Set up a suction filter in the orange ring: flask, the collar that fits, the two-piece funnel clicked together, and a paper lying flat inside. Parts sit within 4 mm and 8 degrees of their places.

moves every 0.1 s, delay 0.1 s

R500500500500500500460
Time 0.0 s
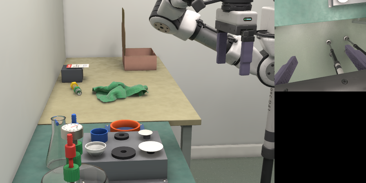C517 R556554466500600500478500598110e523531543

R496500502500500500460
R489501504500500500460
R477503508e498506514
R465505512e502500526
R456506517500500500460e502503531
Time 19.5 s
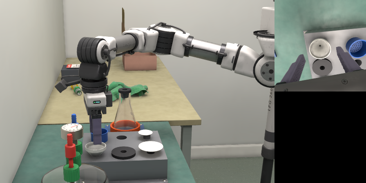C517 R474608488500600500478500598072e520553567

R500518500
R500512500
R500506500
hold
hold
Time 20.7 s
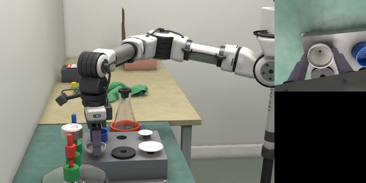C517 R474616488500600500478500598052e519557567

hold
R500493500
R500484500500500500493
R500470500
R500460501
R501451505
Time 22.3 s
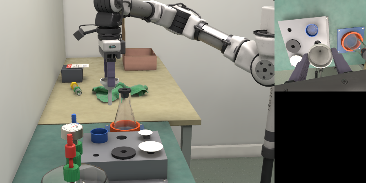C517 R482578524499600500478500598050e538540593

R513490553
R513492553
R512494551
R510498544
R508501535
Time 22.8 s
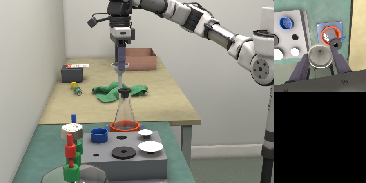C517 R488573551500600500478500598050e554541609

R505505523
R503507513
R501505505
R500502502
hold
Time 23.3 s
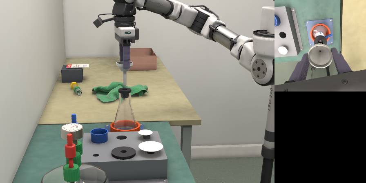C517 R490575562500600500478500598050e560544614

hold
R500505500
R500510500
R500518500e502506503
R500523500
R500526500
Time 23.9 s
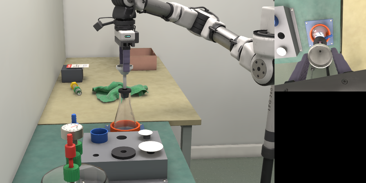C517 R490579562500600500478500598050e560545615

R500527500
R500526500
R500522500
R500516500
R500511500
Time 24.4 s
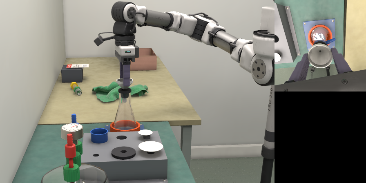C517 R490591562500600500478500598050e561551617

R500510500
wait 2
R500505500500500499520
R500502500
R500501500
hold
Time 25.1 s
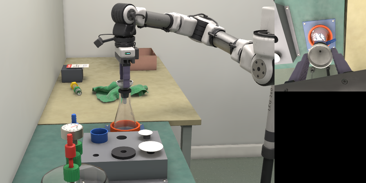C517 R490591562500600500478500598050e561551617

R500500500
hold
hold
hold
R500492500
R499484499
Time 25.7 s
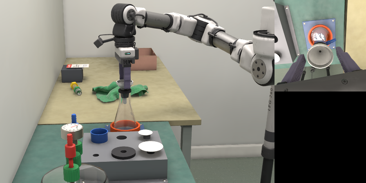C517 R490591562500600500478500598070e561551617

R497473493
R494469484500500500497
R489480468
R484497454
R482512447
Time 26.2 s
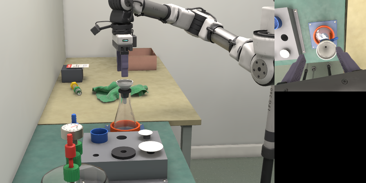C517 R488580556500600500478500598070e556545612

R481518447
R482522449
R483525451
R484528454
R485531458
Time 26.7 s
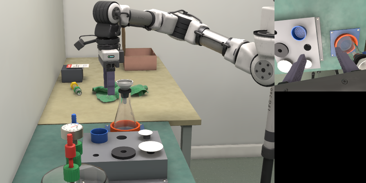C517 R479589529501600500478500598067e538547597

R488531466
R491529475
R495522486
R498515494
R499508498
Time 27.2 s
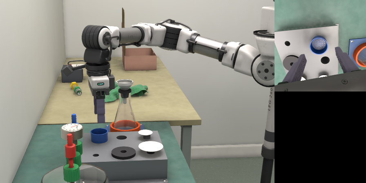C517 R474603514500600500478500598067e529553586

hold
R500500500
hold
R500500500
R500506500
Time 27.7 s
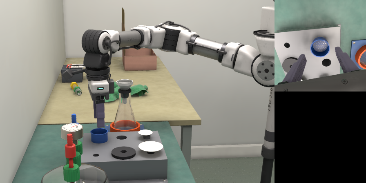C517 R474605513500600500478500598067e528554586

R500513500
R500520500
R500522500
R500519500
R500513500
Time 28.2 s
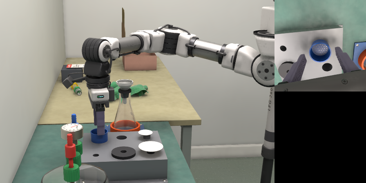C517 R474612513500600500478500598067e528557586

R500506500
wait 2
R500500500
R500500500500500500477
R500501500
hold
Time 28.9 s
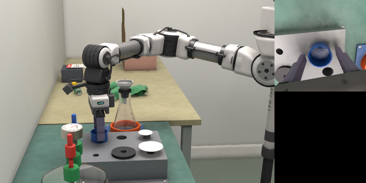C517 R473616513500600500478500598067e528559586

R500501500
hold
hold
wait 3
R500493500500500500490
R501484502
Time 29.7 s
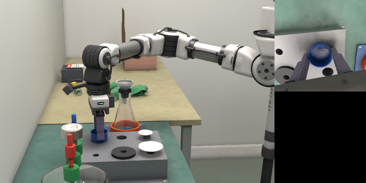C517 R473616513500600500478500598050e528559586

R504472510
R507464520
R510459531
R513460537
R515462541
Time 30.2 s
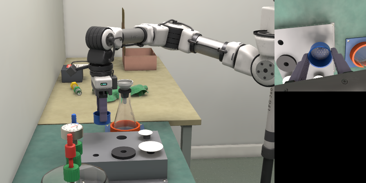C517 R476602520500600500478500598049e533552592

R515464542
R516467544
R516469546
R517473547
R516477546
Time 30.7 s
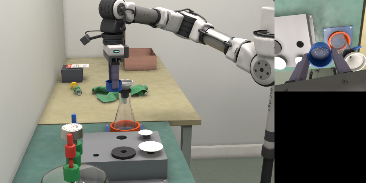C517 R484584543500600500478500598049e547545605

R515486541
R512494534
R508504522e516502511
R503509511e509502506
R501508504
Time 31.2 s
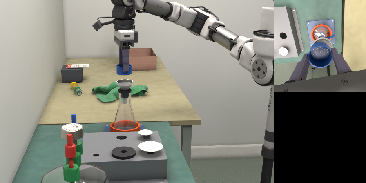C517 R490578562500600500478500598049e560544615

R500503501
hold
hold
R500504500
R500509500
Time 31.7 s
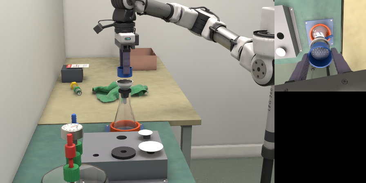C517 R490580562500600500478500598049e561545615

R500512500
R500514499
R500514499
R500514500
R500514500
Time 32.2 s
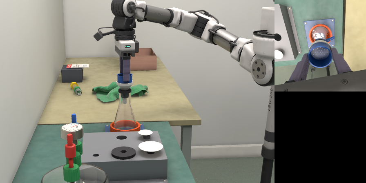C517 R490586562500600500478500598049e561548616

R500517500
R500520500
R499523500
hold
hold
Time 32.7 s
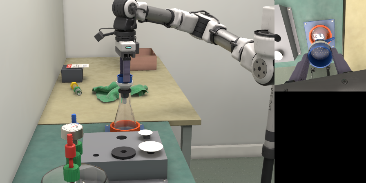C517 R491586562499600500478500598049e561549617

R500514500
R500506500
R500501500
R501497500
R501496500
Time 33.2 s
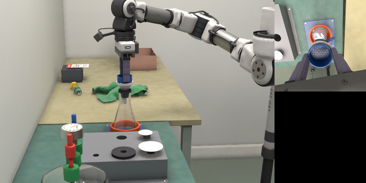C517 R490586562500600500478500598049e561548616

hold
hold
hold
R500506500
R500511500
R500510500
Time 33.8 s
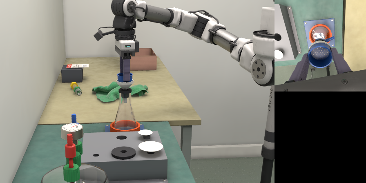C517 R491586562500600500478500598049e561548616

hold
R499506500
R500502500500500499514
R500501500
R500500500
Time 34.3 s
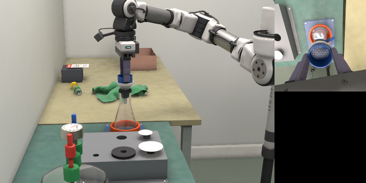C517 R491586562500600500478500598049e561548616

hold
hold
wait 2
R500494500
R500486499
R501473496
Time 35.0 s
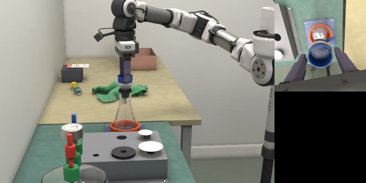C517 R491585562500600500478500598063e561548616

R503466490500500500489
R509472475
R514486461
R517503454
R517515453e487495489
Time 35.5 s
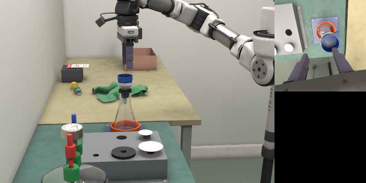C517 R494573553500600500478500598052e558541612

R516524455500500500500
R515528457
R514533460
R513536463
R512539467
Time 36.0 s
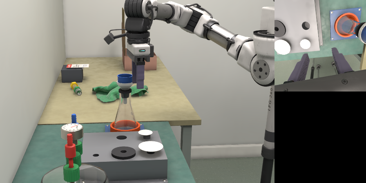C517 R502585530500600500478500598052e550541606

R510539472
R507536480
R505531487
R503523493
R501515497
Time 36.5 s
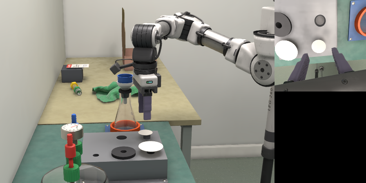C517 R507604518500600500478500598052e542548602

R500507500
R500502500
hold
hold
R500505501
R500510501
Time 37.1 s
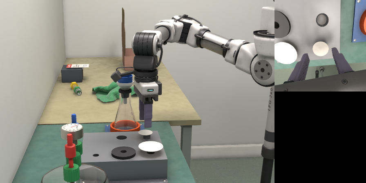C517 R507608517500600500478500598052e541549601

R500515500
R500517500
R500515500
R500510500
hold
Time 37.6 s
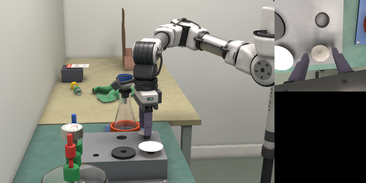C517 R507614517500600500478500598052e541553602

hold
R500500500
hold
R500500500500500500485
R500501500
hold
R500501500
R500501500
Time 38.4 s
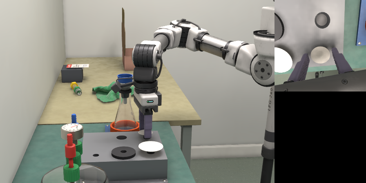C517 R507616517500600500478500598052e541553602

R500502500
hold
hold
R500500500
hold
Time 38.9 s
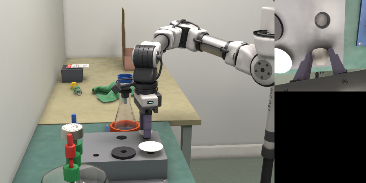C517 R507616517500600500478500598037e541554602

hold
R500493500
R500484501
R498470506
R496460512
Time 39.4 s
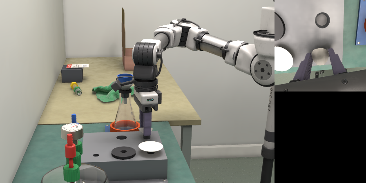C517 R507613517500600500478500598037e541552602

R493454520
R490454528
R487457535
R486462540
R485466543
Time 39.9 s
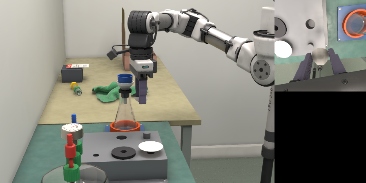C517 R504594527500600500478500598037e549544607

R484469545e520490511
R483473546
R483478546
R485486542
R487494535
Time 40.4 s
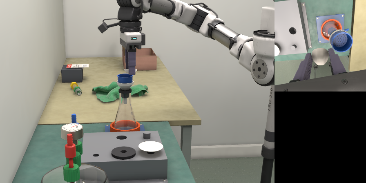C517 R495576551500600500478500598037e558541612

R491501523
R495506513
hold
hold
R500500500
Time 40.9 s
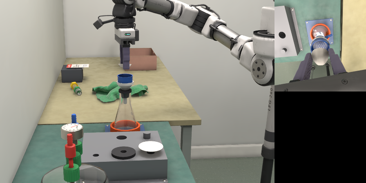C517 R491576562500600500478500598037e561543615

hold
R500501500
R500504499
R500508499
R500511500
R500513501
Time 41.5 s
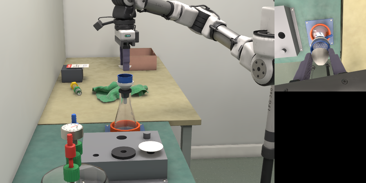C517 R491578562500600500478500598037e561543615

R500511501
R500508500500500500510
hold
hold
hold
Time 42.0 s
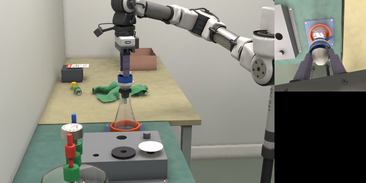C517 R491582562500600500478500598040e561546616

hold
hold
R500495500
R500489500500500500522
R501479500
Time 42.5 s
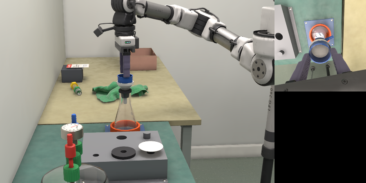C517 R491582562500600500478500598047e561545616

R501471500
R500465500
R500465499
R500472500
R500482500
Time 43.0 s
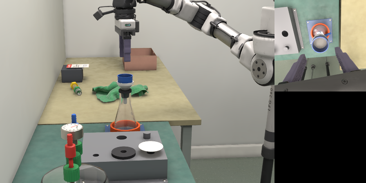C517 R491567562500600500478500598069e560539613

R500491500
hold
hold
hold
hold
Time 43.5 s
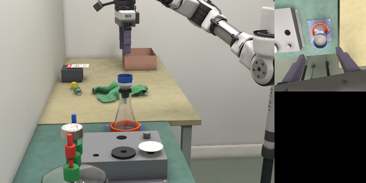C517 R491562562500600500478500598069e560536611

hold
hold
hold
hold
hold
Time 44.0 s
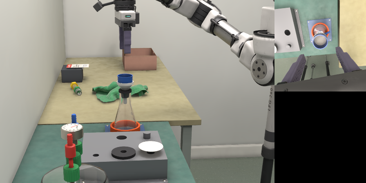C517 R491562562500600500478500598069e560536611

done
